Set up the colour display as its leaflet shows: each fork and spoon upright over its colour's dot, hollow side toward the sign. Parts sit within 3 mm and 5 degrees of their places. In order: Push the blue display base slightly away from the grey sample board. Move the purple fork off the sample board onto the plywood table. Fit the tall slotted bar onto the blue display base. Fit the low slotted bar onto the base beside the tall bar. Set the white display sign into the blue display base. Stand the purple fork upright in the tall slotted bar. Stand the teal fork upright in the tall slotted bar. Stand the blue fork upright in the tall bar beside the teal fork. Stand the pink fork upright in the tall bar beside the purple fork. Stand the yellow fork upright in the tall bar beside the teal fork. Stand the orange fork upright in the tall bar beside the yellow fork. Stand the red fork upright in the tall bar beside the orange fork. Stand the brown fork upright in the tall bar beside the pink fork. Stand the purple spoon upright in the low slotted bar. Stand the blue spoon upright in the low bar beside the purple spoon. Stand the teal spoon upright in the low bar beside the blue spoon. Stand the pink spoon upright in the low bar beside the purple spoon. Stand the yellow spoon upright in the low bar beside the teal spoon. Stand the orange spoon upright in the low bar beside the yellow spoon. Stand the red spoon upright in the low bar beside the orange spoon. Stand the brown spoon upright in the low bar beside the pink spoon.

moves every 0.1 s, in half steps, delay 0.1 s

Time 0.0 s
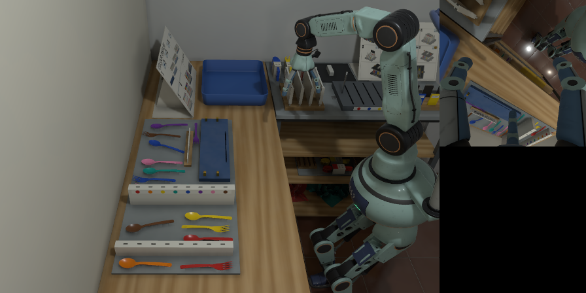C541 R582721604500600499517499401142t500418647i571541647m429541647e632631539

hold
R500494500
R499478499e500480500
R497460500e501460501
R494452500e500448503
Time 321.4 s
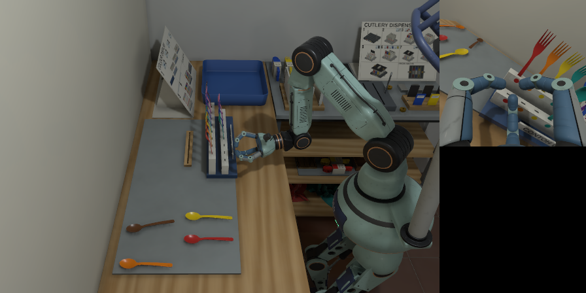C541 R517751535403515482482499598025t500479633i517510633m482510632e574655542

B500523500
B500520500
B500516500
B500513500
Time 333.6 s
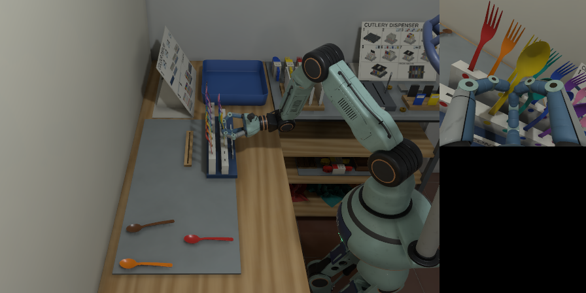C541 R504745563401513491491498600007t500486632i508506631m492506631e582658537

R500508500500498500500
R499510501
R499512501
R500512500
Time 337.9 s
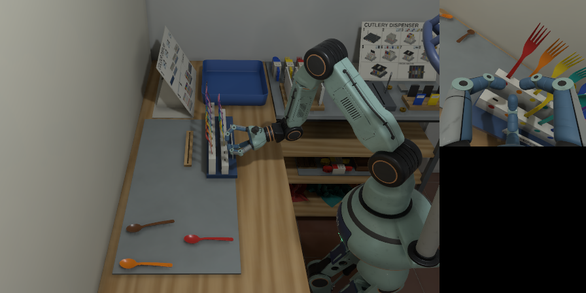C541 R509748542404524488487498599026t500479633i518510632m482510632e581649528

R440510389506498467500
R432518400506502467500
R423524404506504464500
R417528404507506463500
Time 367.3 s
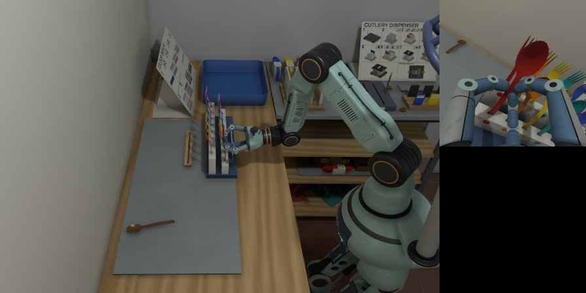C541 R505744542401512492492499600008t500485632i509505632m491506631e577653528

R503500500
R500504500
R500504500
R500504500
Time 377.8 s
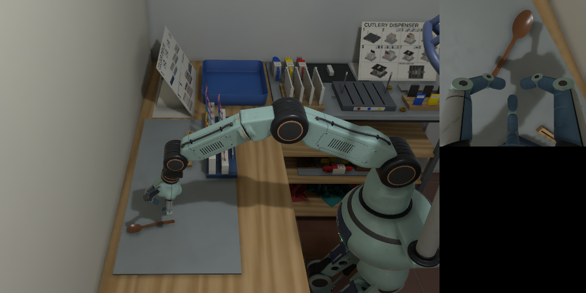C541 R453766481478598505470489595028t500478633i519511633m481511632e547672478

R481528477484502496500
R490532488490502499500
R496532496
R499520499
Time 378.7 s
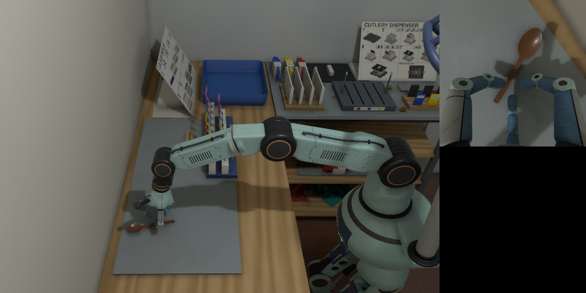C541 R448774475483598494474502596028t500478633i519511633m481511632e542687478

R501524499
R501526499
R501518499
R500514500
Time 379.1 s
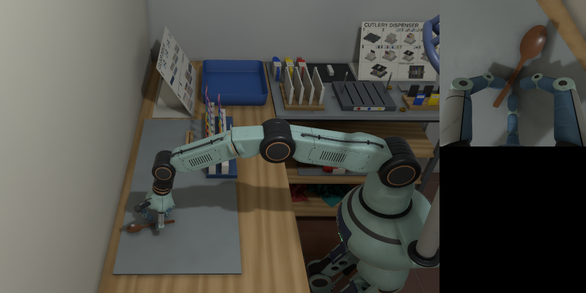C541 R449778475483598494474502596028t500478633i519511633m481511632e542689478

R500510500t500506500i495497500m504498500
R500508500
R500506500m504498500
Rt500500499i499499499m501500500
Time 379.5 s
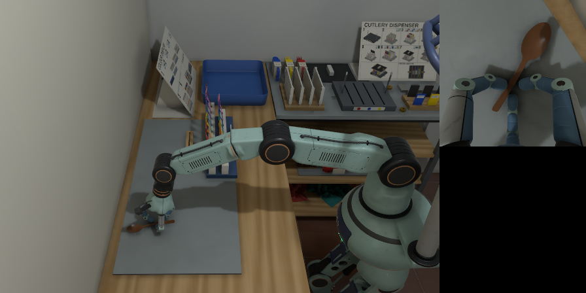C541 R449780475483598494474502596021t500482633i516509633m483510632e542690478

Rt500501499i497498498m503498499
Rt500503497i495497496m504497497
R500502500m504497498
R506500500i496498498m504498498
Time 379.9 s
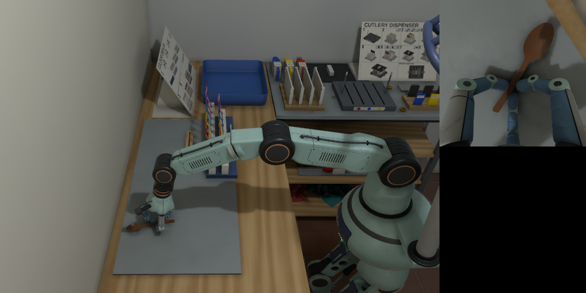C541 R449781475483598494474502596015t500484632i513507631m486508631e542691478

R514500502t500502500i499499501m502499500
R521500504500502497500i500499501m501499500
R526500505
R530502503501504496500i499499500
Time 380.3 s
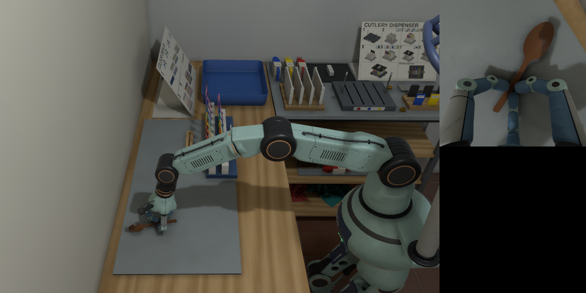C541 R451781475483598494474502597012t500485632i510507630m488508631e542687478

R531502505501504496500
R531502505501502493500i500499500
R531502505502502489500m500499500
R530502503504504487500
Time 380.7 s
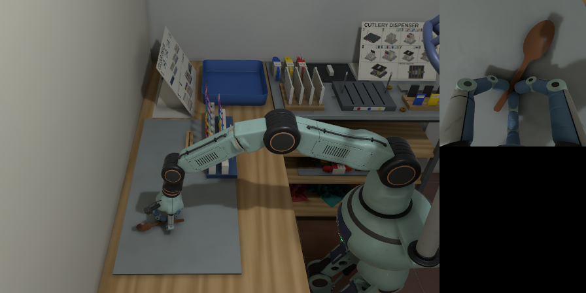C541 R458781476486599495476502597012t500485632i510507630m488508631e544680478

R527504503504504487500
R521504504504502487500
R517504502502502489500
R510502501501500493500i501500501m500498500
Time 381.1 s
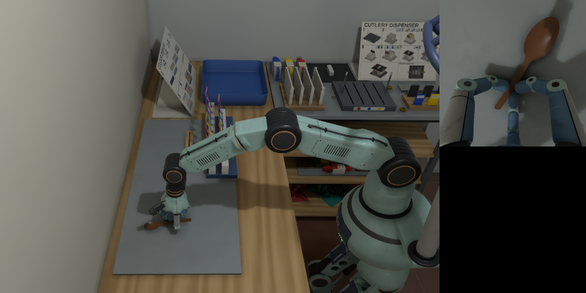C541 R464781477495600497479502598012t500485632i510507630m488508631e544679478

Rm500499500
Rt500501500i500499500
Rt500499500i501500500m499501500
Rt500496500i503501500m497502500
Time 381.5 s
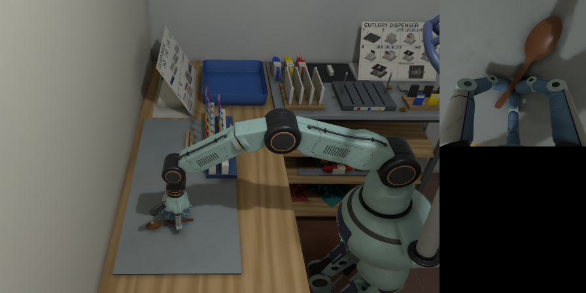C541 R466781477498600498479502598012t500485632i510507631m488508631e544680478

Rt500494500i505502500m495503500
Rt500494500i508504501m494502500
Ri506503502m495501501
Rt500498501
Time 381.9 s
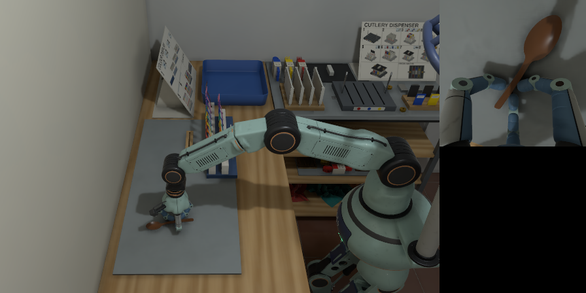C541 R466781477498600498479502598024t500478632i516510631m483511631e544680478

Ri502501501
R500496500t500501501m498501502
R497488500
R491482497499500499500m499500501
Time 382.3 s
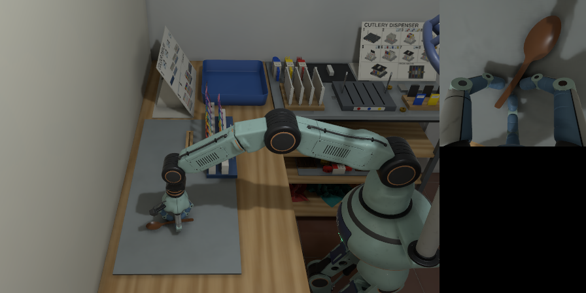C541 R466781477499600498479502598028t500478633i518511632m481511632e544680478

R487478496497500497500
R481480496497500497500
R479484496497500497500
R481492496497500497500
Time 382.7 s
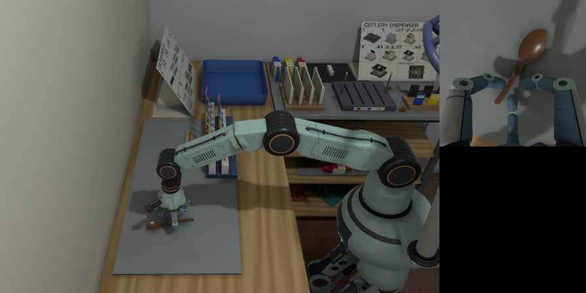C541 R462776476500600496479504598028t500478633i519511632m481511633e544682478

R487494496
R493498499
hold
R500500500
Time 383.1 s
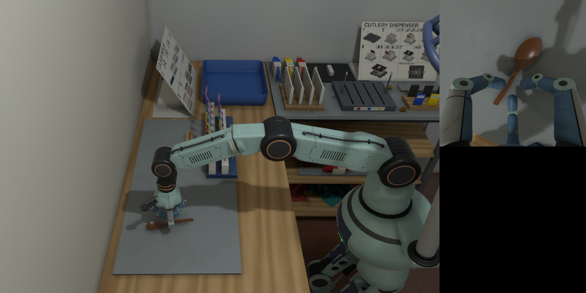C541 R460775476501600495479505598028t500478633i519511632m481511633e542687478

hold
hold
hold
R499512499500498500500
R497522500500496500500
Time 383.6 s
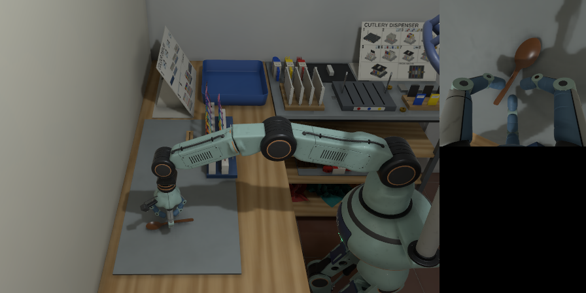C541 R460775476501600495479505598028t500478633i519511632m481511633e542687478

R497524500
R499518501500498500500
R500514500
R500510500t500505500i496497501m505497500
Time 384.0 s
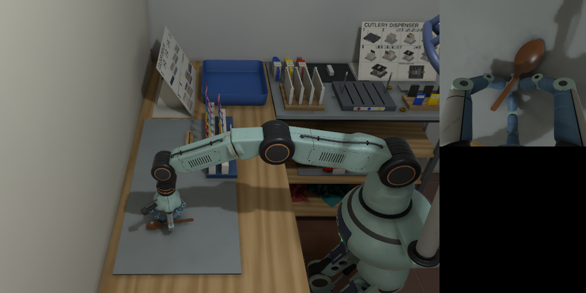C541 R459779476501600495477505597028t500478633i519511632m481511633e542691478

R500506500
R500504500t500505499i496497500
Rt500504500i495497500m505498500
Rt500504500i495497500m505498500
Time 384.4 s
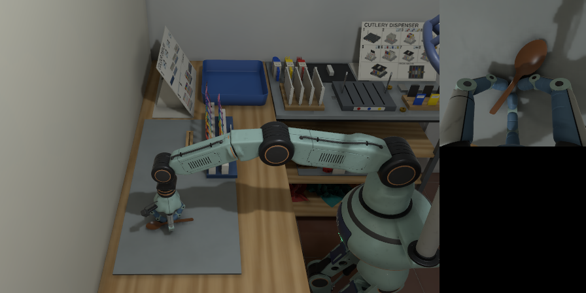C541 R459781476501600495476505597019t500483633i515509633m485508633e541692478

R500502500m505498500
Rt500498500i495497500m505497500
Rt500502498i498499498m502498498
Rt500504496i496497496m503497496
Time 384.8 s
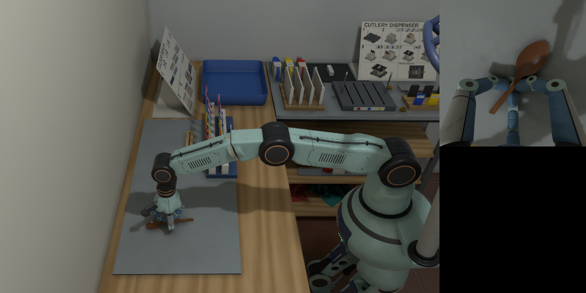C541 R459781476501600495476505597012t500485634i512507633m489507633e541692478

Rt500507496i496497496m503497496
hold
R500500500
Ri498496498m502496498
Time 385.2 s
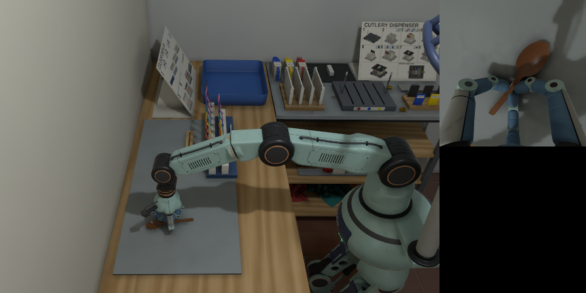C541 R459781476501600495476505597008t500486632i509506631m491506631e541692478

R500496500
R500492500
R500484500
R500478500
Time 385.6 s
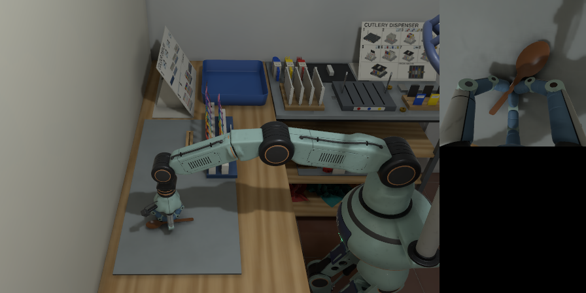C541 R459780476501600495476505597008t500486632i508506631m491506631e541691478

R500476500
R500478500
R500486500
hold
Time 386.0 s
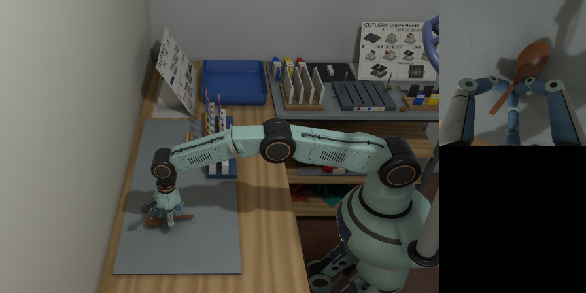C541 R459776476501600495476505597008t500486632i508506631m491506631e542688478

Ri499495499
hold
R500496500
R500480503i498495498m501495499
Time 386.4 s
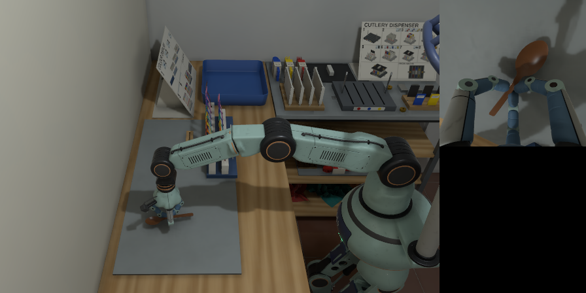C541 R459775476501600495476505597008t500486632i509506632m491506631e542688478

R500460511497498500500
R500442535492492503500
R501428561486486506500
R503418585482482511500
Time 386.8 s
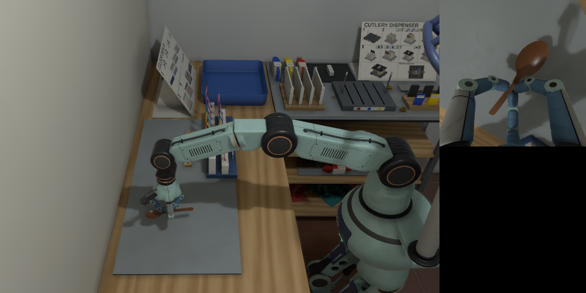C541 R459767479500600492474507596008t500485632i509505632m491506631e543683481

R506416596479478513500
R512416601479474519500
R515418604482470525500
R519420605484466529500
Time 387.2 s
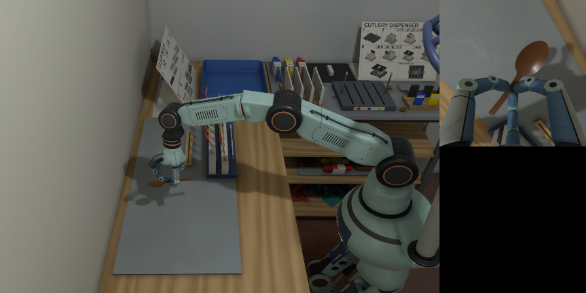C541 R461749498492597478457517589008t500485632i509505632m491506632e549671494

R522424603487464532500t500506496i500495498m501496498
R525424602491462538500
R528428602496460543500
R532432604503458547500
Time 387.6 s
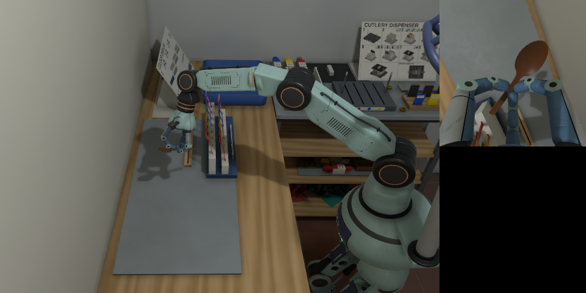C541 R464734517478591466435513575008t500485632i509505632m491506631e559661508

R533436602509458549500
R537438603513458553500
R540446603517460555500
R543452606520468552500
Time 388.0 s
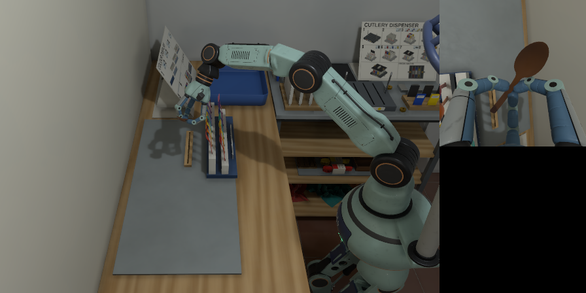C541 R471719539458581459416483552007t500485632i509505631m491506631e569654519

R549460606520476549500
R555470606517486546500
R557480606513496542500
R564492607505508535500
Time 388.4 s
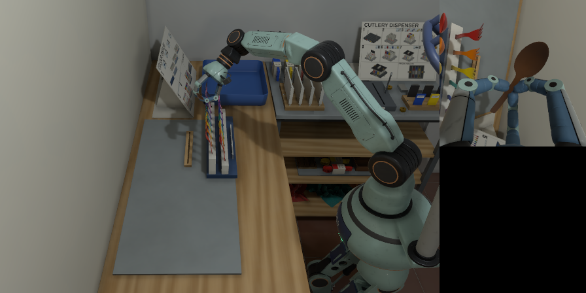C541 R482708565436565459423442527007t500485632i509505631m491506631e580650528

R567502604495518528500
R567512604485526525500
R566524602475534521500
R561538598461540515500
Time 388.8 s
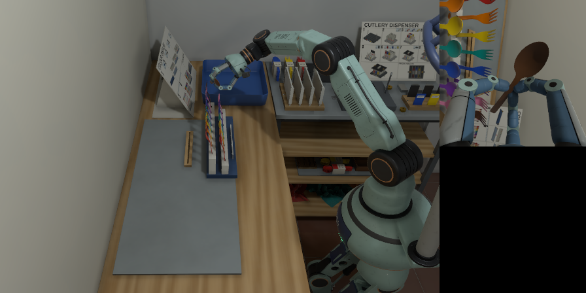C541 R496707589418547467443427537007t500485632i509505631m491506631e590651538

R551550589450544513500
R535562577438542511500
R519568562434538509500
R507576551431534507500
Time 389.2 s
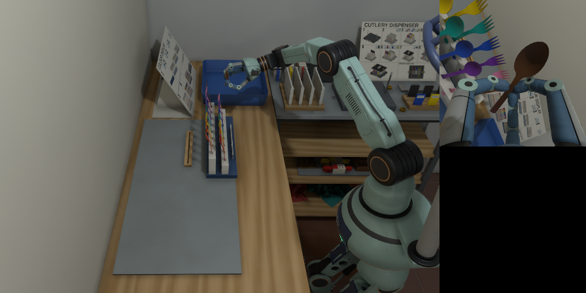C541 R507716608406529481467443575007t500485632i509505631m491506631e596660549

R500580538431528507500
R488580527439522506500
R479576519452518504500
R476558508470510502500
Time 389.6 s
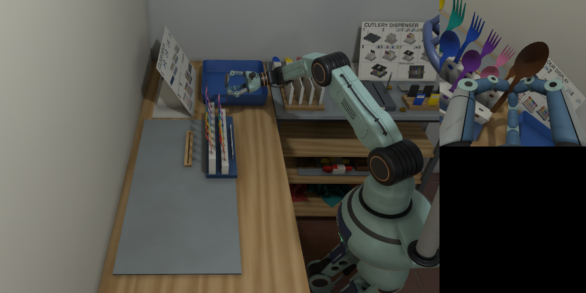C541 R507733618402516490488486598007t500485632i509505631m491506631e595675556

R477538501
R487518499500502500500
R496506499t500507495i500497499m500496499
hold
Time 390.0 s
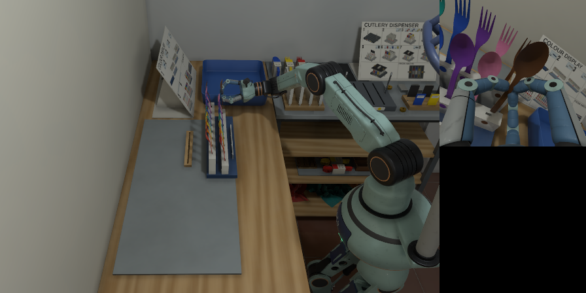C541 R503742619401514492492499600007t500485632i509505631m491506631e592684558

hold
hold
R499498499498500496500
R497498500497500492500
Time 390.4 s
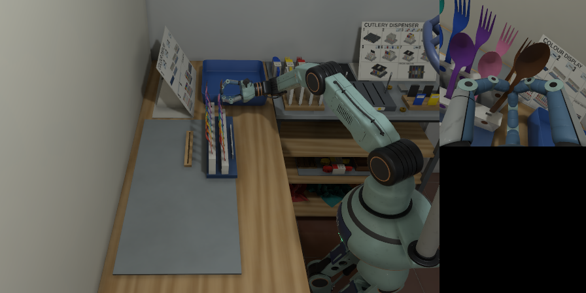C541 R503742619401514493493499600007t500486632i509505631m491506631e592683558

R496498499495500490500
R496498499495500490500
hold
hold
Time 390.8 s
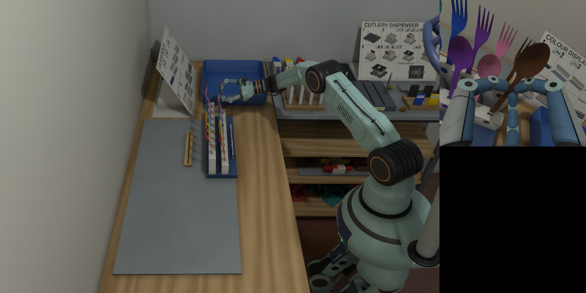C541 R502742619402520492492502600007t500486632i509505631m491506631e592681557

R500500500499500499500
hold
hold
hold
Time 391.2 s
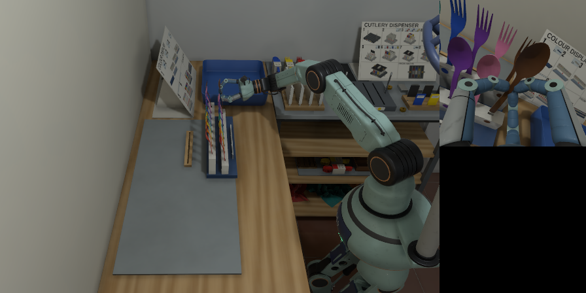C541 R502742619403521492493503600007t500486632i509505631m491506631e592681557

R501502501
R501508501
R501510501
R500508500
R500506500
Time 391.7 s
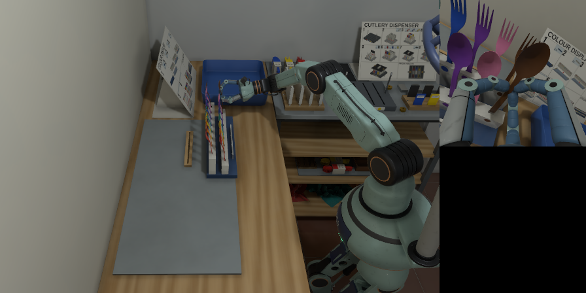C541 R502743619403521492492503600007t500486632i509505631m491506631e592682557

R500506500
R500506500
R500504500
R500504500
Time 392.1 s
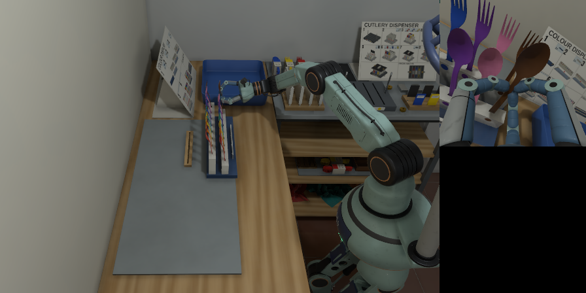C541 R502744619403521492493503600007t500486632i509505631m491506631e592683557

R500504500
R500506500
R499508499
R499510499501502501500
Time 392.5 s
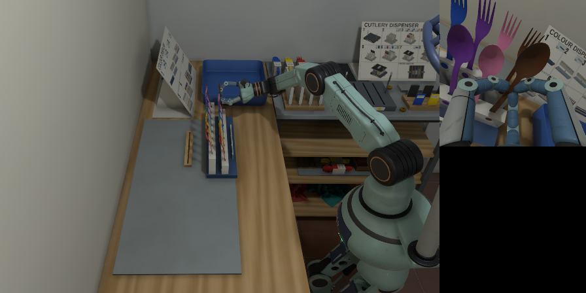C541 R502745619403521492493503600007t500486632i509505631m491506631e591684557

R499510499
R500512500503500500500
R500512500501498499500
R500512500500496500500
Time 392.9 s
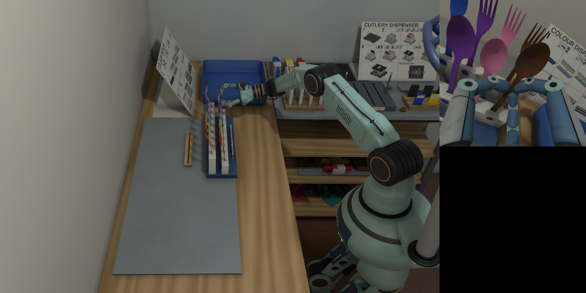C541 R502747619403521493493502600007t500486632i509505631m491506631e591685558

R500510500500496500500
R500512500
R501512499501498499500
R500512497501496499500
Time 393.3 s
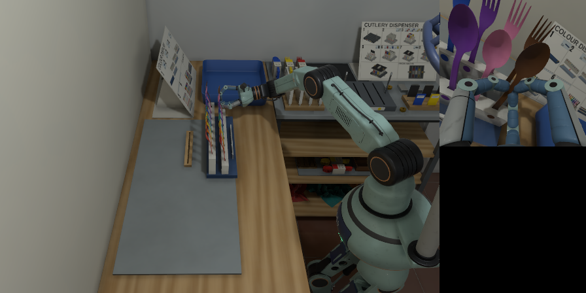C541 R502750618403522491491502600007t500486632i509505631m491506631e591688558

R500510500
R499506501
R500504500
R499504499
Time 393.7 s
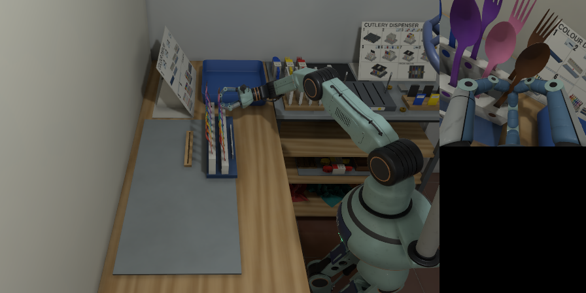C541 R502752618403522489489501599007t500486632i509505631m491506631e591690559

R500504500
hold
R500502500
hold
hold
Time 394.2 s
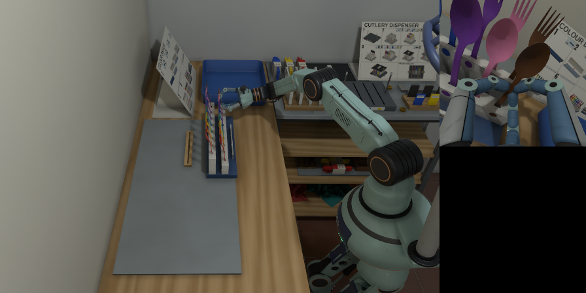C541 R502753618403522489489501599007t500486632i509505631m491506631e591690559

hold
Rt500504498i500498500m500498500
Rt500501500i500499500m500499500
Rt500498500i502501500m498501500
Rt500497500i503501500m497501500
Ri503501500m497501500
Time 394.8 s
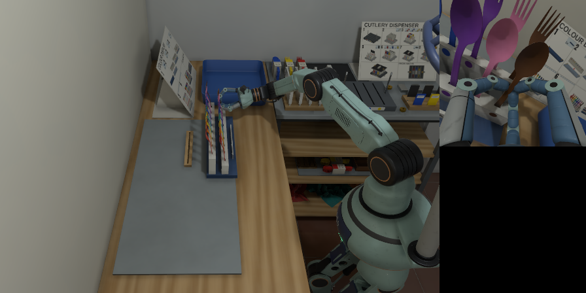C541 R502753618403522489489501599010t500484633i509506631m491506631e591691559

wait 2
Rt500501499i502501500m498501500
Rt500501500i503502501m498501501
Rm498501501
Rm498501501
hold
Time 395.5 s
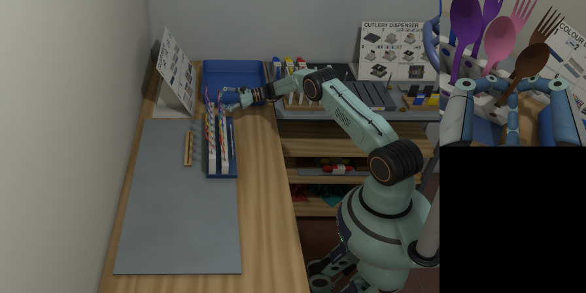C541 R502753618403522489489501599017t500483632i514508632m487508632e591691559

hold
R511496502
R526494505
R541488506
R551482504t500494500i505503500m495503500
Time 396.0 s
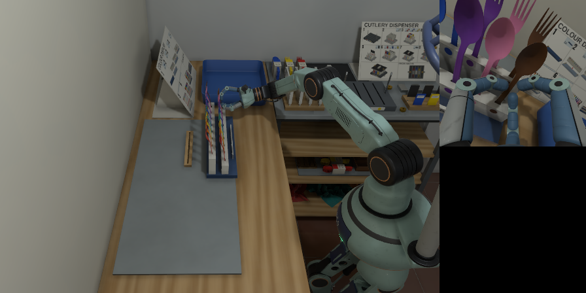C541 R504752619403522489489501599018t500483632i515509632m486509632e592689559

R572466505500498500500t500484501i516509503m484509503
R585450503499498501500t500480509i525514514m475514514
R584440501t500471514i524513513m476513513
R572440499i516509509m484509509
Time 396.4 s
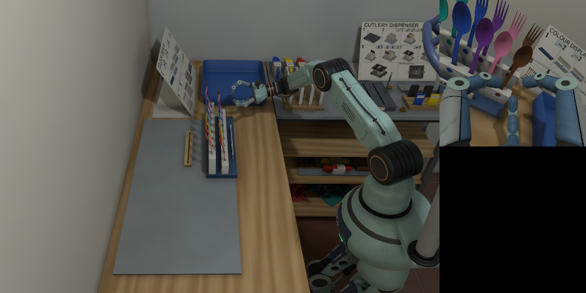C541 R519745619403521489489501599046t500470635i527516637m473516637e600679560

R554450498i509506503m491505503
R535466497t500496501i505503501
R514484500
R504496501501500499500t500499499
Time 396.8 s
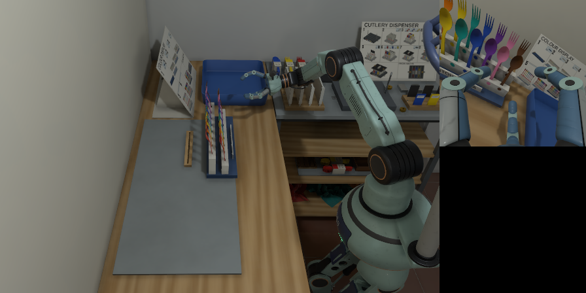C541 R531735619403521489489501599086t500449647i544526647m456525647e606669558

hold
Rt500499500
hold
hold
R507488493500490503500
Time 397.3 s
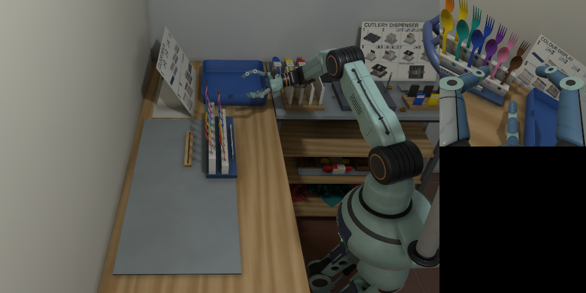C541 R532734619403522489489501599088t500448646i545526647m455526647e607668558

R516472482499476504500
R532450472499464504500
R541436462500456503500
R544432459501452501500
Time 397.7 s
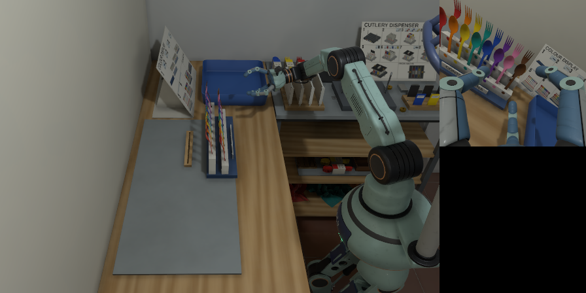C541 R534730616405520478478501597088t500448646i545526647m455526647e609669559

R541440462501456499500
R531454469500464497500
R519470480500474497500
R510486490500486497500
